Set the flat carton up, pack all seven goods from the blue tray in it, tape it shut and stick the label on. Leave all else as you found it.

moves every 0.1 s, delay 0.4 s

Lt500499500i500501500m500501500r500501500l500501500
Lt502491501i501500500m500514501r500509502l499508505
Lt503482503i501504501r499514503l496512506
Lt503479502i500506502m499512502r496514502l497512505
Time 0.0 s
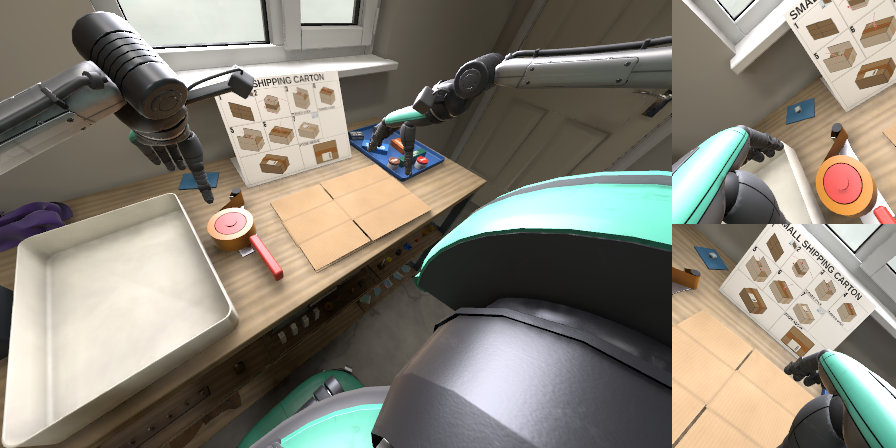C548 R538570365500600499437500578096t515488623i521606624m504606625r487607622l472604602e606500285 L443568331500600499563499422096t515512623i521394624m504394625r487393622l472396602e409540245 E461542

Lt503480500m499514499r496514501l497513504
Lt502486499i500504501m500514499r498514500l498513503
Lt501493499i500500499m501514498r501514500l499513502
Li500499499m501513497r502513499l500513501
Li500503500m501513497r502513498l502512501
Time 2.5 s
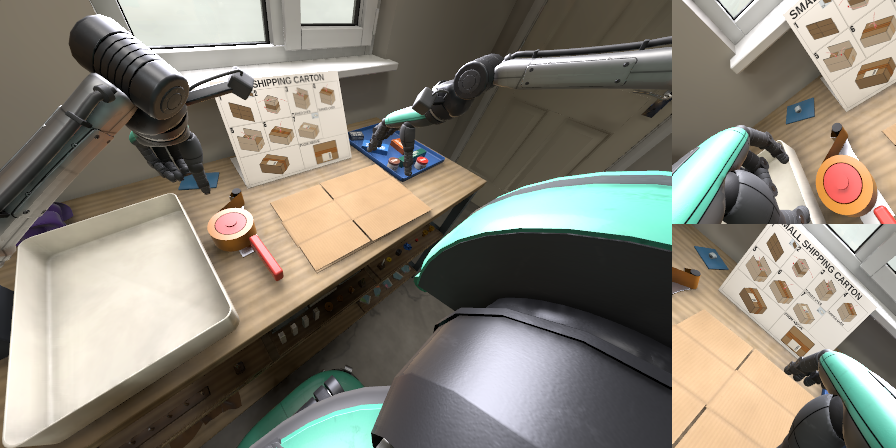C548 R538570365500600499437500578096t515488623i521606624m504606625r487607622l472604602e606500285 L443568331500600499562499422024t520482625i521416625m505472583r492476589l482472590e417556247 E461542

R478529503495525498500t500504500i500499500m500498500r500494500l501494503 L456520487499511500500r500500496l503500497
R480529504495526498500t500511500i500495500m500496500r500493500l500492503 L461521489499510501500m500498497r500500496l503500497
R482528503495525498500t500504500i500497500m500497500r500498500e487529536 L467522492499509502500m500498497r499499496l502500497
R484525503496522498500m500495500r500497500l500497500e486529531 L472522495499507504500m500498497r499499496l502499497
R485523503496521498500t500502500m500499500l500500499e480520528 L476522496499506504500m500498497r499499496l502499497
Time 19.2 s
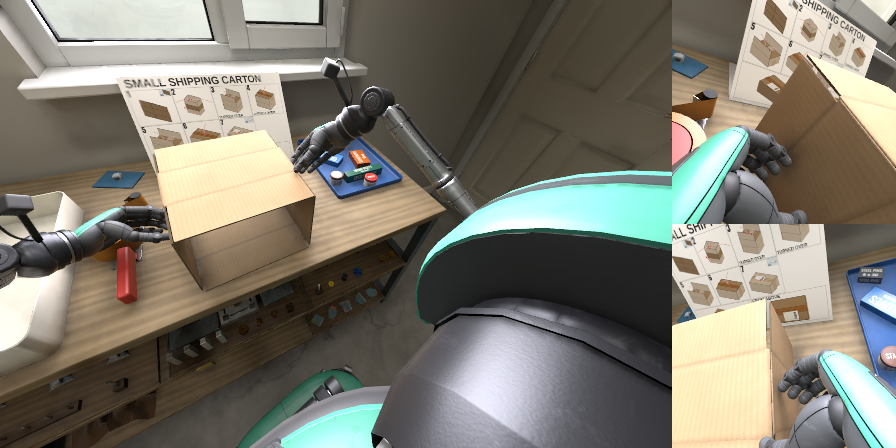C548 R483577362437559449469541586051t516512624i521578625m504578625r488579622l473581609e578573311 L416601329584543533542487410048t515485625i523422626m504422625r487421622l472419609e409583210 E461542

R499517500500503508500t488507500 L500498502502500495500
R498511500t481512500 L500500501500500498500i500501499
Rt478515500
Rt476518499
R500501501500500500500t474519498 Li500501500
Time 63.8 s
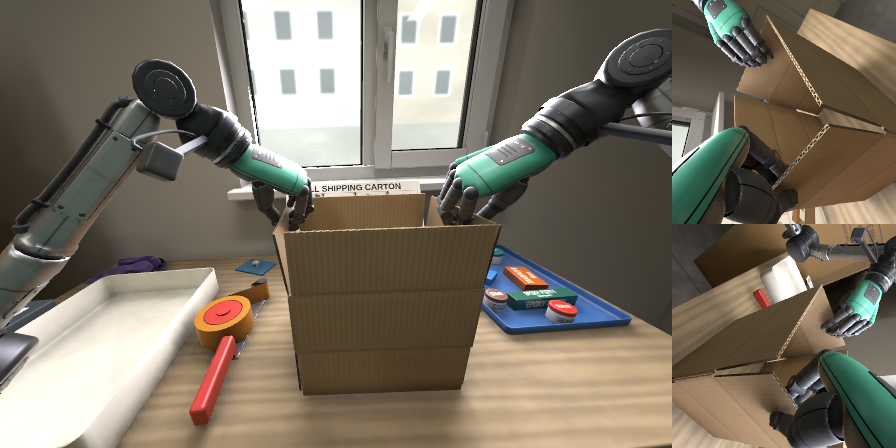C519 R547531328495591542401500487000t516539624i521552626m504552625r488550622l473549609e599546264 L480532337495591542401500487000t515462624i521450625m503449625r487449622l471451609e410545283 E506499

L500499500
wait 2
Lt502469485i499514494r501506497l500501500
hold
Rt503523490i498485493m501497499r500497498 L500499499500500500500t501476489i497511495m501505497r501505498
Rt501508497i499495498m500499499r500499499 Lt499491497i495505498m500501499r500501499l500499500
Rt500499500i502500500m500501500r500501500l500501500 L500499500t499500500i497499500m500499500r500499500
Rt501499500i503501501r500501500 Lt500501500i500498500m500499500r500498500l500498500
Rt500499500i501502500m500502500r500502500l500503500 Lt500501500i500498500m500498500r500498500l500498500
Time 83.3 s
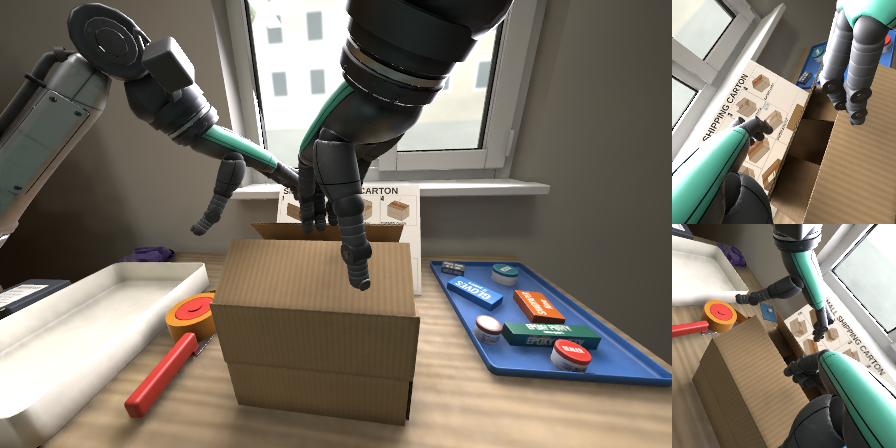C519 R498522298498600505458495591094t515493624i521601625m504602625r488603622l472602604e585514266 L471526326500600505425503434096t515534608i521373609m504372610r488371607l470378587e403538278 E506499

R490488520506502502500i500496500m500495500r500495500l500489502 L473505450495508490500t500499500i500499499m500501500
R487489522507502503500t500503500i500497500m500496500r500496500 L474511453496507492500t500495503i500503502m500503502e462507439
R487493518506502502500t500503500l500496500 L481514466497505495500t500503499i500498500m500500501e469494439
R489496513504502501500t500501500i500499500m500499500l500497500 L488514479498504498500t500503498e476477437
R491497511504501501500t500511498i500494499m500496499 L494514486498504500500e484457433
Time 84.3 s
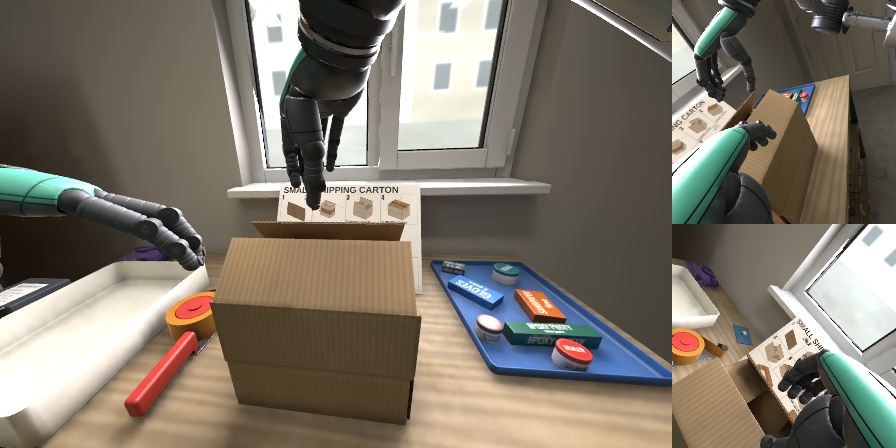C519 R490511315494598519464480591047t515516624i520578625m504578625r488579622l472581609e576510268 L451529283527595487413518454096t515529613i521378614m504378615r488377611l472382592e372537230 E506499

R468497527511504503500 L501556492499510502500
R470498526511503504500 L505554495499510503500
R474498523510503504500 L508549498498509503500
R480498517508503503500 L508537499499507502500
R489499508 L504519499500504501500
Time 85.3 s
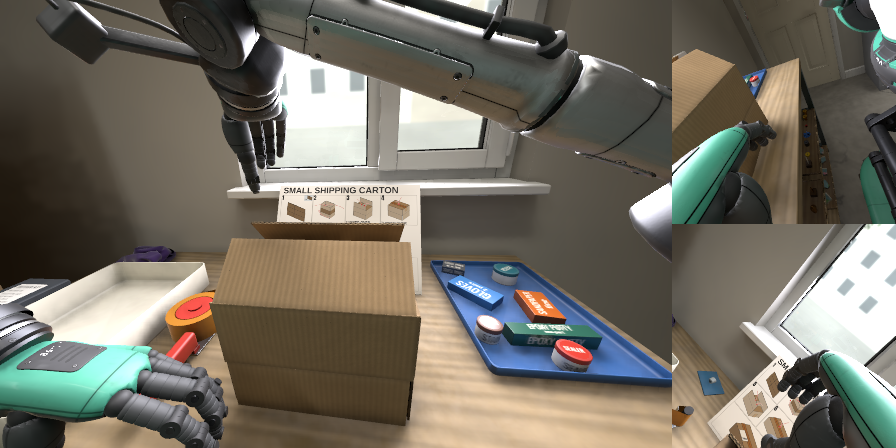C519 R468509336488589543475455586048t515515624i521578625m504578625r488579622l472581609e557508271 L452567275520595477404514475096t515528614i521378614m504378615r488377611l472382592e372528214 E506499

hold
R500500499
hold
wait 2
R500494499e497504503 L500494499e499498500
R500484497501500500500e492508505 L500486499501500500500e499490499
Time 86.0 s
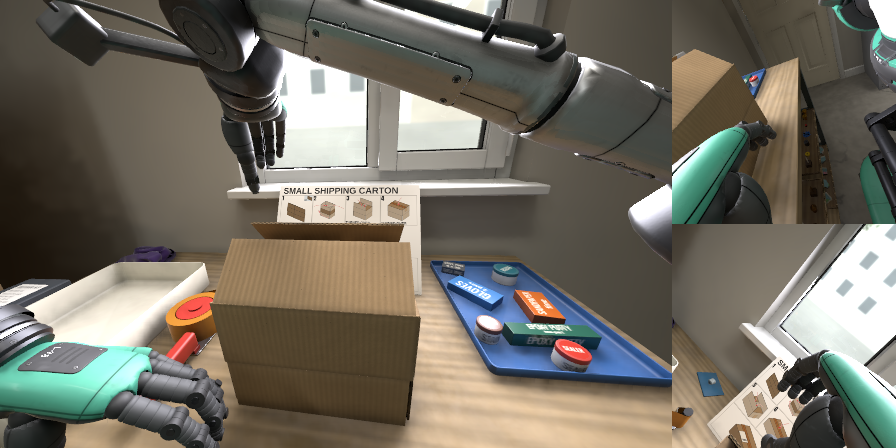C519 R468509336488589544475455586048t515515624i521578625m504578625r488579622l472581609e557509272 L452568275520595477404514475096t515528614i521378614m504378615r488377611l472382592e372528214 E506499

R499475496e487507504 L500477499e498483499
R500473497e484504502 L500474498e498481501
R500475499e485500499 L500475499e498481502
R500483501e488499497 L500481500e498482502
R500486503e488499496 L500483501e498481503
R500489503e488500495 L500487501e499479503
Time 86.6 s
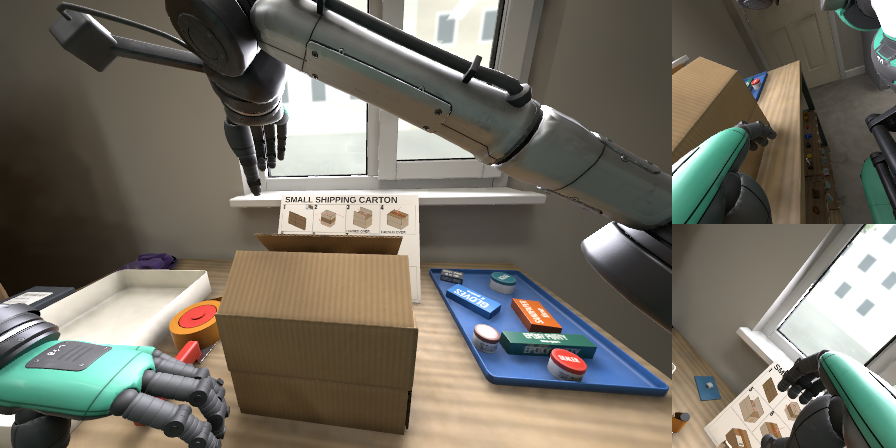C517 R468508338488589544475454585048t515515624i521578625m504578625r488579622l472581609e554516276 L452567278520595478404514475096t515528614i521378614m504378615r488377611l472382592e372530216 E506499

R501497503499500500500e488508497 L500495501499500500500e500486502
R501502502e491511500
hold
R500499502
hold
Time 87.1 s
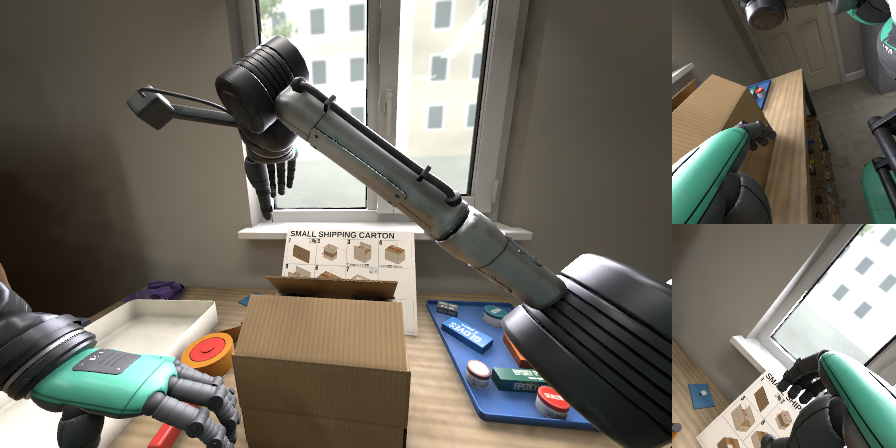C512 R470515348488589544475454585048t515515624i521578625m504578625r488579622l472581609e547535283 L453575288520595477404514476096t515528614i521378614m504378615r488377611l472382592e372537228 E506499

hold
R500498498 B500503501
B500511501
B500520500
B500528500
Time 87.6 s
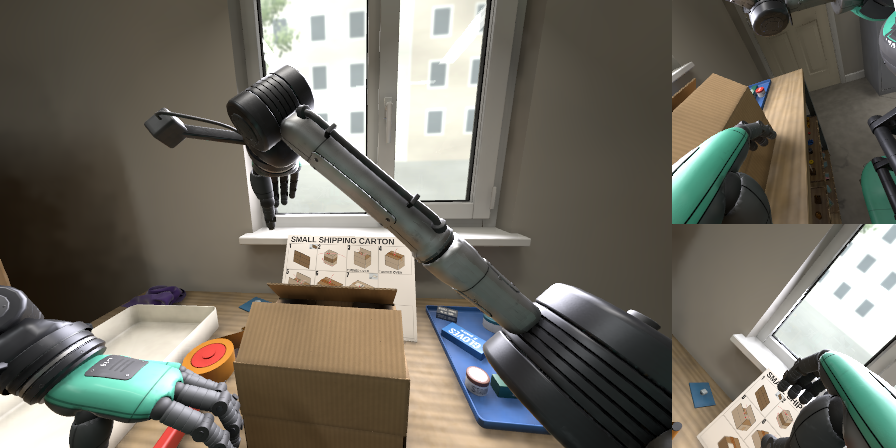C513 R470517349488589544475455586048t515515624i521578625m504578625r488579622l472581609e545537283 L453575288520595477404514475096t515528614i521378614m504378615r488377611l472382592e372537227 E506499

L497500500 B499536501
B499543501
B500548500
B500552501
B499555501
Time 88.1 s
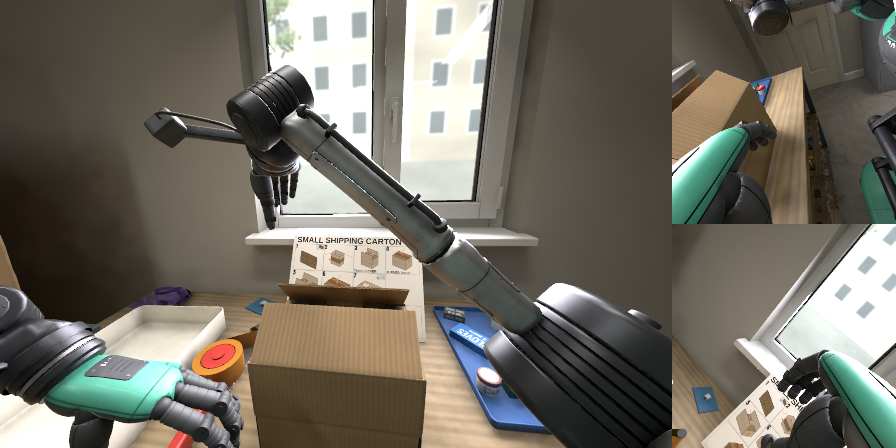C513 R470516349488589544475454586048t515515624i521578625m504578625r488579622l472581609e545537283 L453575288520595477404514475096t515528614i521378614m504378615r488377611l472382592e371537228 E506499

B499556501
B500555501
B500553501
B499550501
B499545501
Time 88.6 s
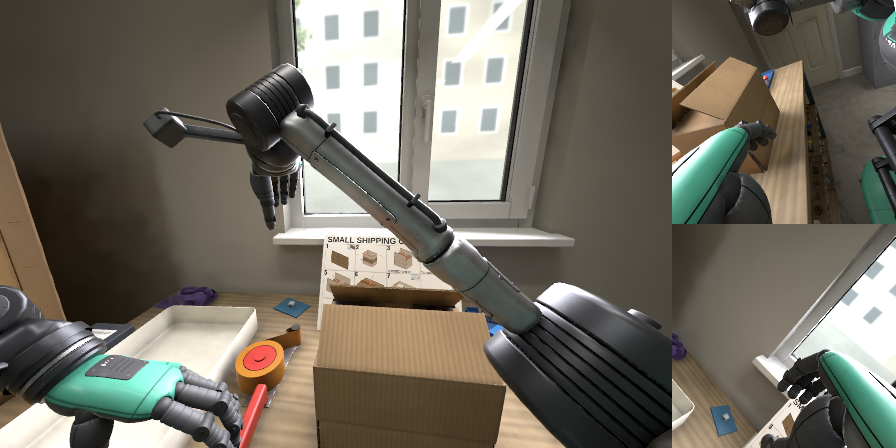C513 R470516349488589544475455586048t515515624i521578625m504578625r488579622l472581609e545537283 L453575288520595477404514475096t515528614i521378614m504378615r488377611l472382592e371537227 E506499

B500539500
B500532500
B500523500
B500514501
hold
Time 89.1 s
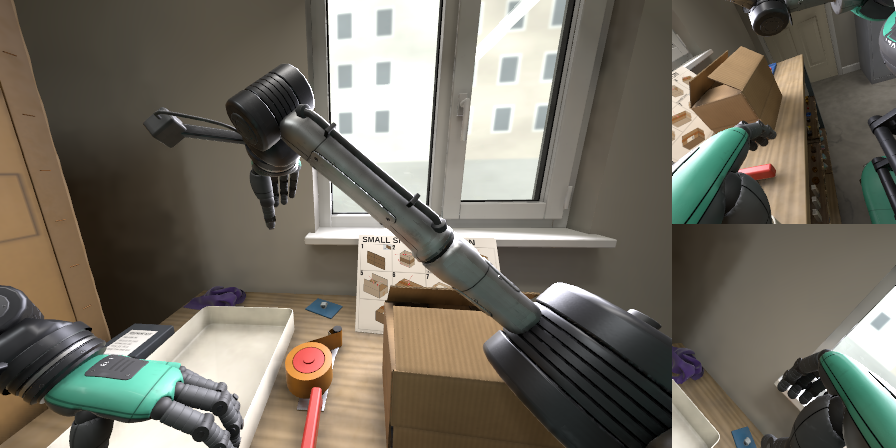C513 R470516349488589544475455586048t515515624i521578625m504578625r488579622l472581609e546537283 L453575288520595477404514475096t515528614i521378614m504378615r488377611l472382592e372537227 E506499

hold
hold
hold
hold
R502509499e510504501 L511505517
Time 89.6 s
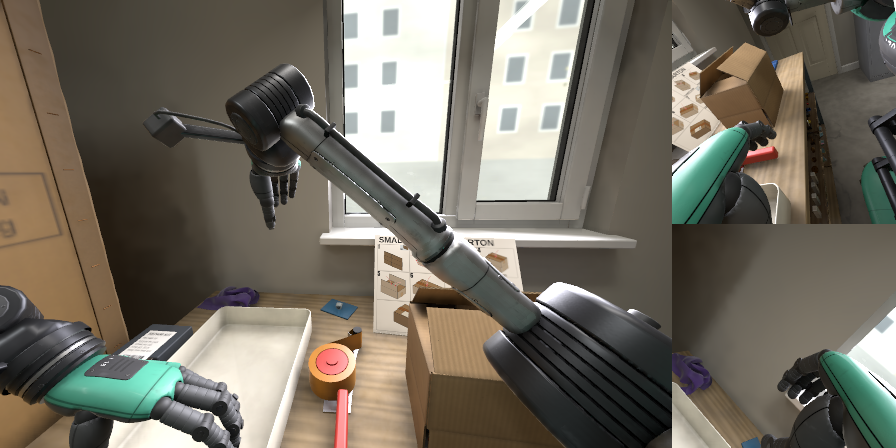C513 R470516349488589544475455586048t515515624i521578625m504578625r488579622l472581609e546537283 L453575288520595477404514475096t515528614i521378614m504378615r488377611l472382592e372537227 E506499

R505518499e517505502 L524509534
R502521501e514502502 L533511544
R496518501e510497500 L535510547
R499519499e515497500 L534510547
R507524497e521504500 L533511547e535526551
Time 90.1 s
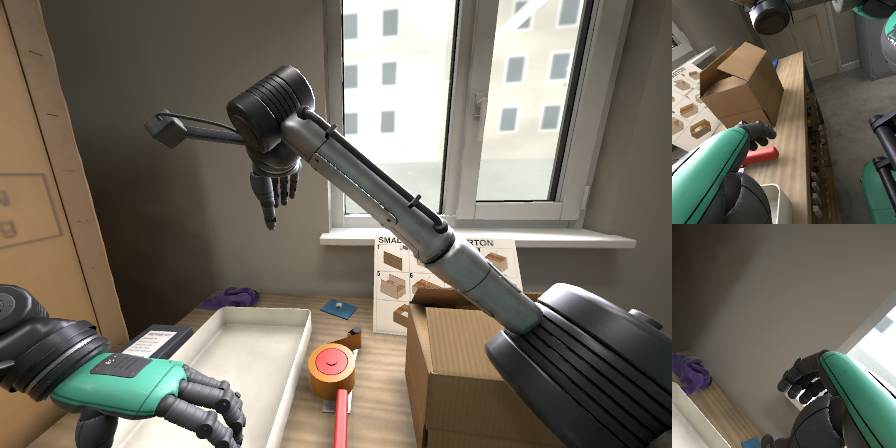C512 R471519348488589544475454585048t515515624i521578625m504578625r488579622l472581609e549538285 L457577293520595477404514476096t515528614i521378614m504378615r488377611l472382592e373546239 E506499

R515530497e524516501 L533514548e537519545
R519533498e525522500 L532515549501500500500e539514540
R521535499e526524498 L531516549e541510536
R521535498e526524496 L530516548e543506533
R520533497e524522495 L528515544e542502529
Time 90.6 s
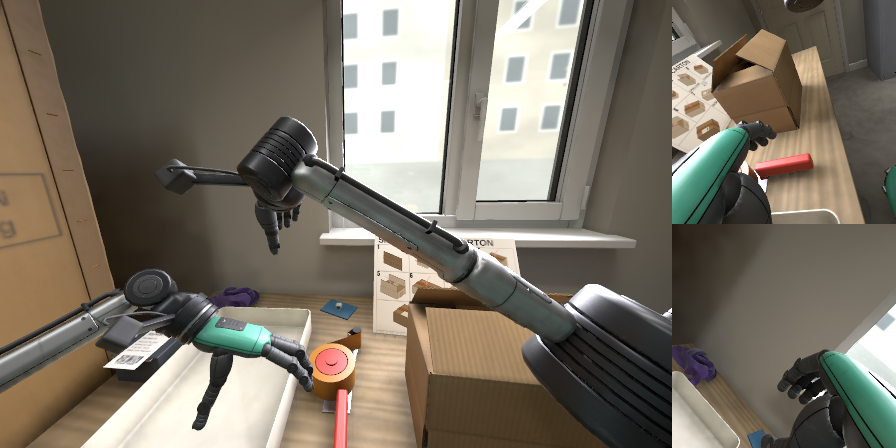C512 R472531348488589544475454585048t515515624i521578625m504578625r488579622l472581609e559540284 L474583317520595476404514476096t515528614i521378614m504378615r488377611l472382592e390565268 E506499

R520530497e520525494 L526514541e540499525
R519528498 L524512539
R516526498 L521511536
R510516499 L513507522
hold
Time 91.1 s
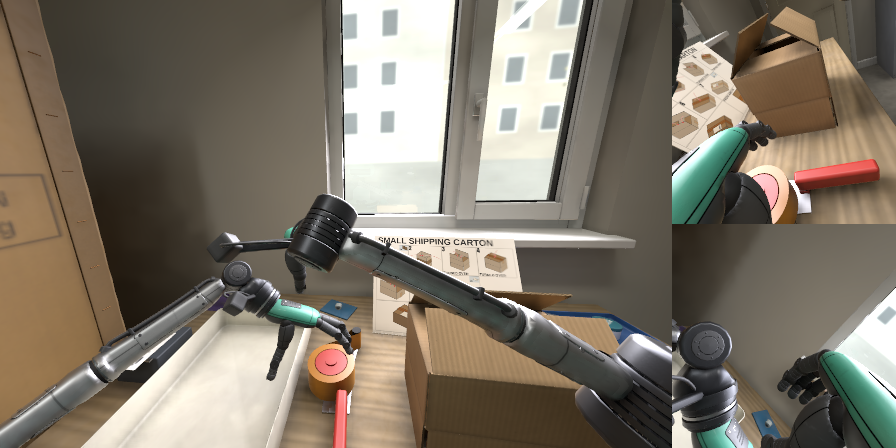C512 R483550347488589544475454586048t515515624i521578625m504578625r488579622l472581609e572554282 L490591342520595475404514476096t515528614i521378614m504378615r488377611l472382592e413568285 E506499

hold
R499499499 L499500500
hold
hold
hold
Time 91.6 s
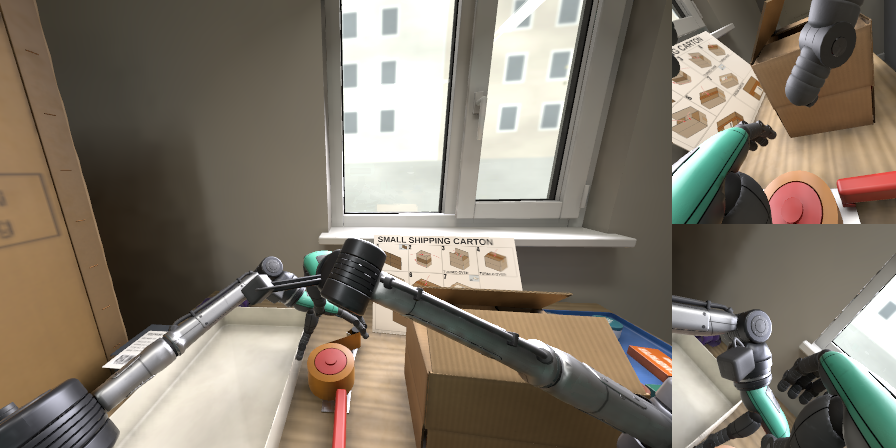C513 R489559346488589544475455586048t515515624i521578625m504578625r488579622l472581609e576559280 L497595353520595476404514476096t515528614i521378614m504378615r488377611l472382592e424566290 E506499

R500499499
L500499501
L500499501
R501499500 L500499500
hold
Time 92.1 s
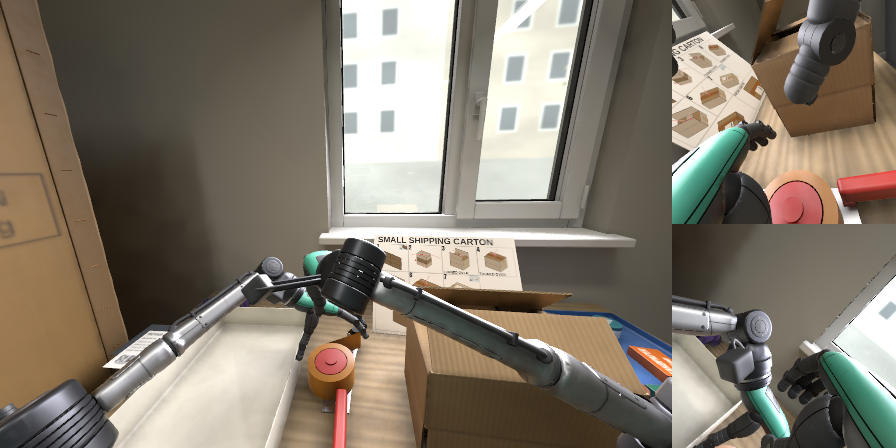C513 R489559346488589544475455586048t515515624i521578625m504578625r488579622l472581609e576559280 L497595354520595477404514476096t515528614i521378614m504378615r488377611l472382592e424566290 E506499

hold
E502509
E508532
E516564
E523590
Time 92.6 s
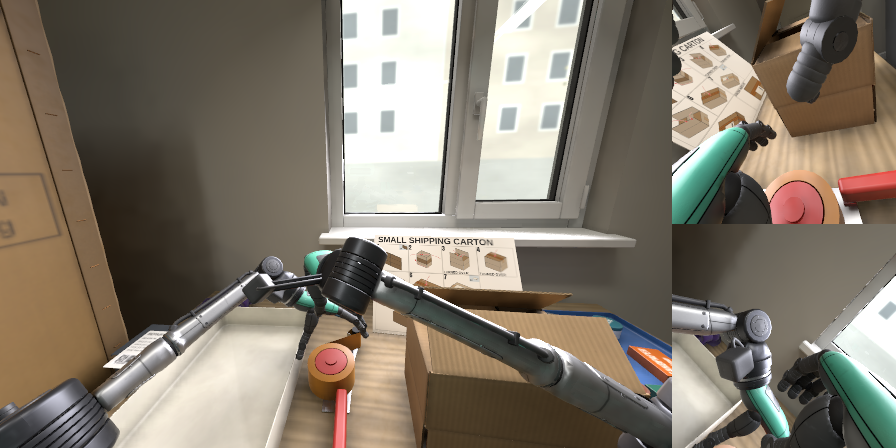C513 R489558346488589544475455586048t515515624i521578625m504578625r488579622l472581609e577559280 L497595354520595477404514476096t515528614i521378614m504378615r488377611l472382592e424566290 E506499

E525600
E522589
E515560
hold
hold
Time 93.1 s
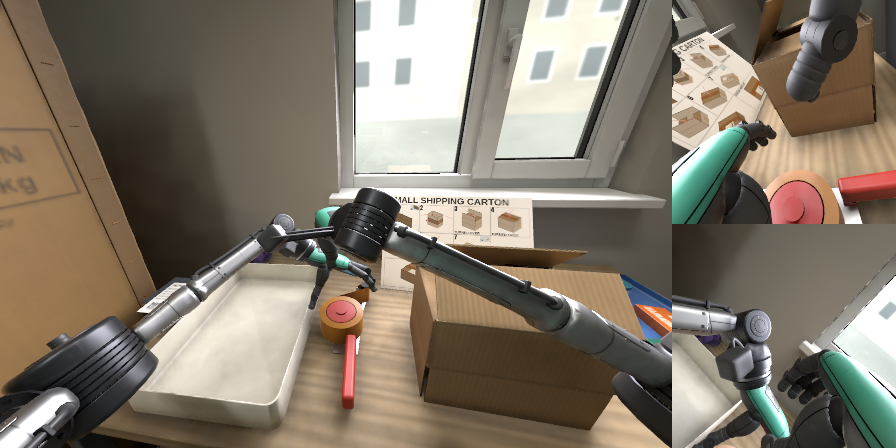C525 R495553347490589544480455587048t515515624i521578625m504578625r488579622l472581609e580553276 L504590354519595476403514481096t515528614i521378614m504378615r488377611l472382592e428561294 E509512

hold
hold
hold
hold
L499506500500493500500
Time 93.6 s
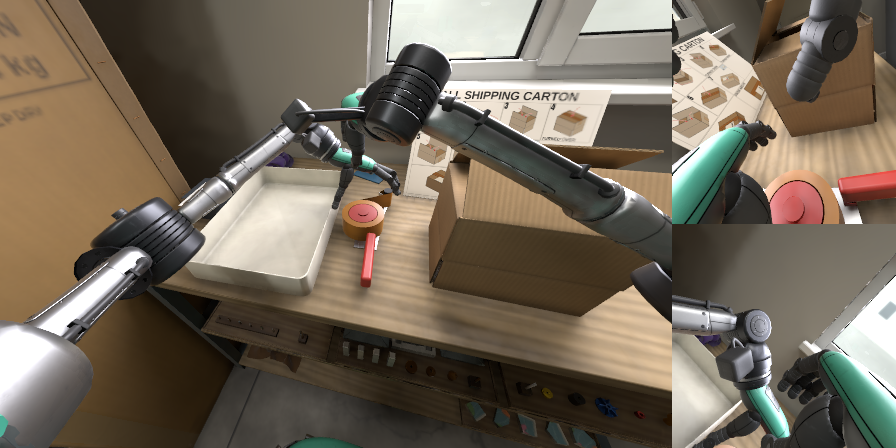C543 R505546349494589545486455588048t515515624i521578625m504578625r488579622l472581609e584546272 L514582356517595474402514488096t515528614i521378614m504378615r488377611l472382592e434553302 E514530

L498513500500487500500
L498520499500490500500
L499524499500496500500
L500527500
L501525500
L500515499
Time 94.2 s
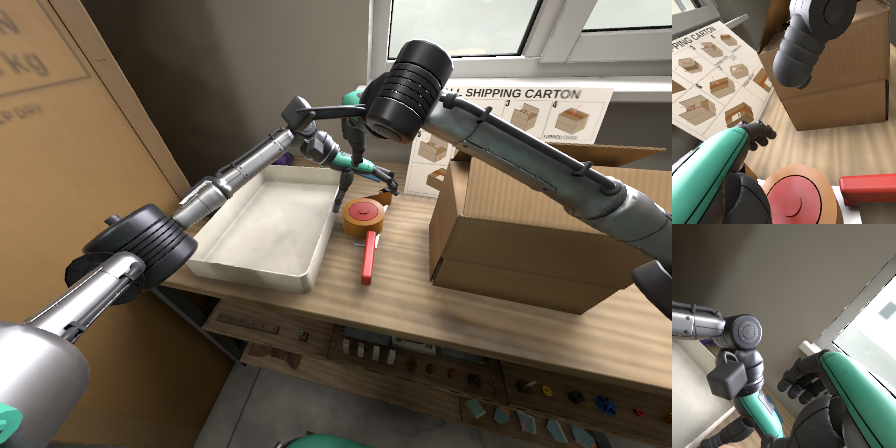C543 R505546349494589545487455588048t515515624i521578625m504578625r488579622l472581609e584546272 L514586356519595476404514477096t515528614i521378614m504378615r488377611l472382592e430556301 E514530

L500505500
L500500500
hold
Lt492501500i501505504m500505505r499504505l496503503
Lt488501499i501509505m500509504r499511505l499508507
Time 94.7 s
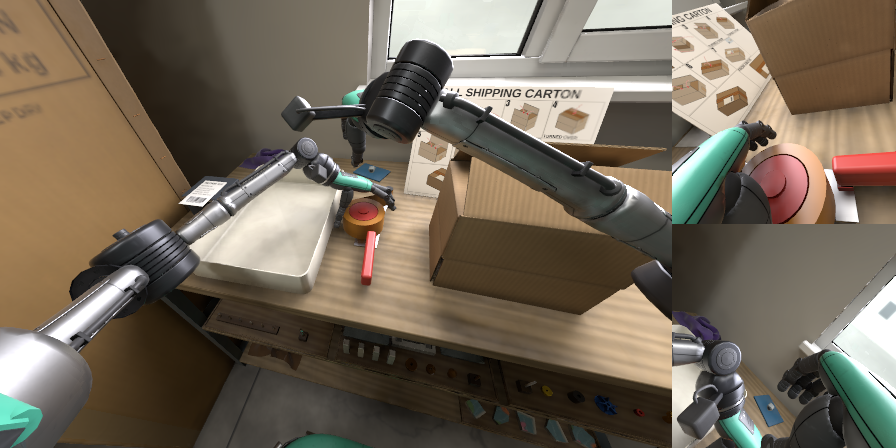C543 R505546349494589545487455588048t515515624i521578625m504578625r488579622l472581609e584546272 L514597356520595476404514476096t515528613i521378614m504378615r488377611l472382592e430561299 E514530

Lt488500499i501513506m500512504r499513505l498508507
Lt487499499i500513505m500513503r500513505l497511508
Lt490496501i500513504m500511503r500513503l496511507
Lt493489504i499513503m500510503r500513503l499511506
Lt498483506i499513503m500510502r501513502l502511505
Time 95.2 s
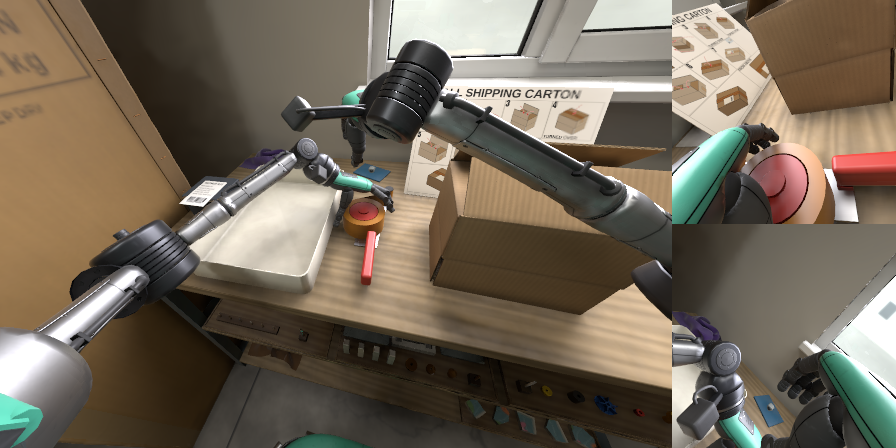C543 R505546349494589545487455588048t515515624i521578625m504578625r488579622l472581609e584546272 L514597356520595477404514476096t507529613i522385618m504385619r487385615l470388597e430561299 E514530

Lt501482506i499513503m499511502r501513501l502509504
L500500500500500500500t503478507i499514503r501513501l502509503
Lt505475507
Li499515503m500511501l501502501
Lt498480504i499517503l502504501
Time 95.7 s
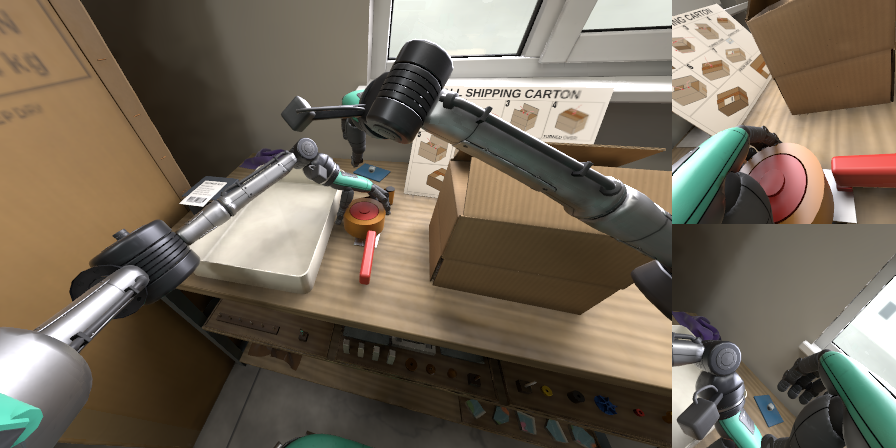C543 R505546349494589545487455588048t515515624i521578625m504578625r488579622l472581609e584546272 L514597356520595477404514475096t497521616i522395622m504396623r486399620l468405607e429561299 E514530

Lt494482503i499519503m500513501r502513501l502503501
L500498500t493483502l502502500
L500485500e498491503
L498472501499498500500e495486504
L489467506500492500500
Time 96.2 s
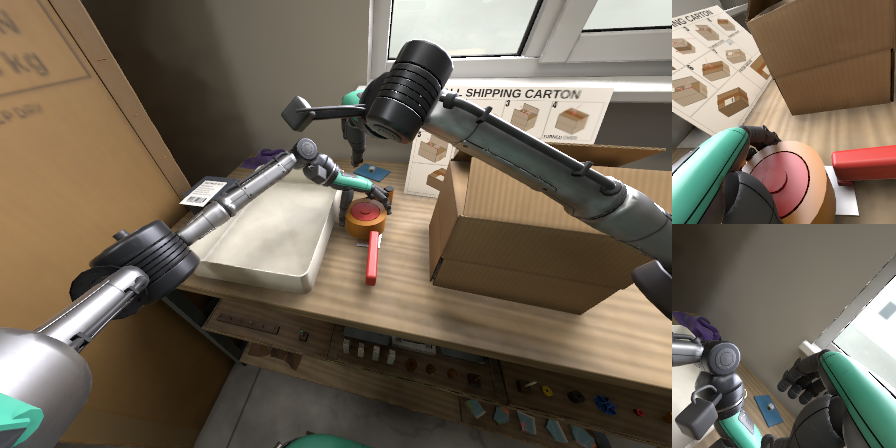C543 R505546349494589545487455588048t515515624i521578625m504578625r488579622l472581609e584546272 L514597356520595477404515476096t503514620i522393621m504395623r486399620l469411609e429561299 E514530

L478470511500485500500
L473473514500481500500
L472475515500480500500
L473475514500481500500
L473475514500481500500
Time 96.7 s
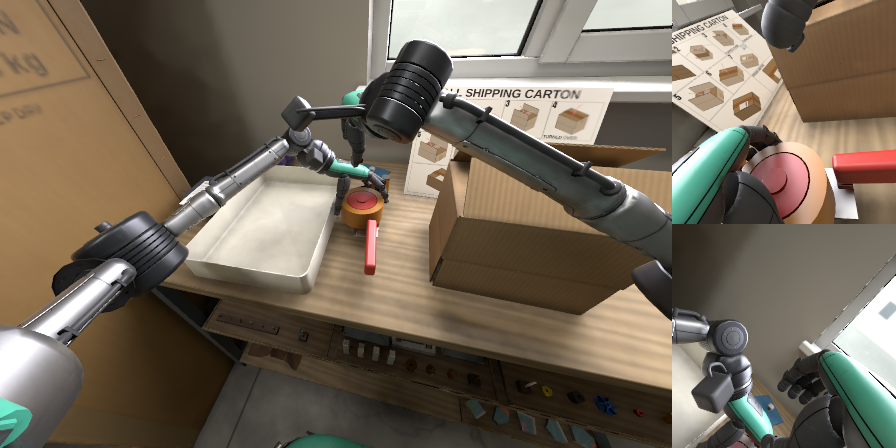C543 R505546349494589545487455588048t515515624i521578625m504578625r488579622l472581609e584546272 L510586359522595479408514464096t499517618i523394622m504396623r487400620l469411609e423557299 E514530

L472474512500478499500
L470474510500476499500
L471475507500475500500
L475477505500475500500e479485490
L479481500500475500500
